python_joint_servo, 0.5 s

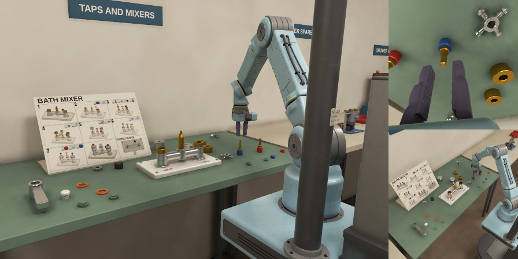R joints 23 37 2 98 -15 53 -25, 554 -196 106, 0 1 -100, 17 99 1, 24. Torso joints 532. Base. Camera -388 697 397, 80 -56 -21, -57 -82 1
arm.servo_j([0.402, 0.639, 0.032, 1.703, -0.264, 0.933, -0.440])
arm.gripper.move(0.024)
torso.move(0.532)
base.move(0.000, 0.000, 0.000)

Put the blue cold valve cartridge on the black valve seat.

arm.servo_j([0.416, 0.752, 0.030, 1.653, -0.246, 0.858, -0.431])
